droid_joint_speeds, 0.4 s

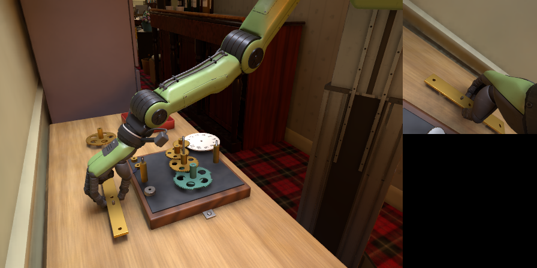R joints 31 14 45 -39 19, 637 -329 26, 2 -1 -100, 93 -37 2, 23, tips 16 27 124, 23 65 125, 7 65 125, -10 43 55. Torso joints 818. Base. Camera 864 145 430, -67 -59 -44, -67 74 1

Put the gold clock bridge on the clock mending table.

[0.03, 0.00, -0.09, 0.06, -0.01, 0.92, -0.002, -0.011, 0.004, 0.000, 0.004, 0.001, 0.000, 0.004, 0.002, 0.000, 0.000, 0.000, 0.000, 0.000, 0.000, 0.000]
